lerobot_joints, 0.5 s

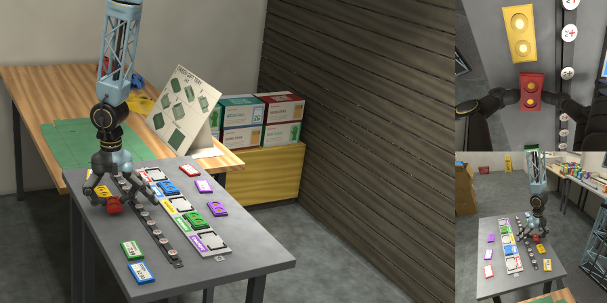R joints 34 71 5 115 26 -10 -34, 493 -240 23, 5 -3 -100, 91 -41 5, 34, tips 0 -30 158, 30 117 163, 0 27 160, -30 117 163. Torso joints 880. Camera -317 -1491 846, 65 65 -39, 73 -68 10
{"j1.pos": 33.9, "j2.pos": 71.1, "j3.pos": 4.9, "j4.pos": 115.1, "j5.pos": 26.3, "j6.pos": -10.3, "j7.pos": -34.0, "grip.pos": 22, "thumb_x.pos": 0.0, "thumb_y.pos": -30.3, "thumb_z.pos": 157.9, "index_x.pos": 30.3, "index_y.pos": 117.5, "index_z.pos": 163.1, "middle_x.pos": 0.0, "middle_y.pos": 26.8, "middle_z.pos": 159.7, "ring_x.pos": -30.3, "ring_y.pos": 117.4, "ring_z.pos": 163.1, "t1.pos": 879.8}

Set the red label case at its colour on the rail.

{"j1.pos": 20.8, "j2.pos": 68.8, "j3.pos": 0.2, "j4.pos": 108.4, "j5.pos": 30.8, "j6.pos": -0.5, "j7.pos": -30.9, "grip.pos": 12, "thumb_x.pos": 0.0, "thumb_y.pos": -28.7, "thumb_z.pos": 157.1, "index_x.pos": 30.3, "index_y.pos": 111.5, "index_z.pos": 167.4, "middle_x.pos": 0.0, "middle_y.pos": 24.0, "middle_z.pos": 158.6, "ring_x.pos": -30.3, "ring_y.pos": 111.5, "ring_z.pos": 167.4, "t1.pos": 879.8}
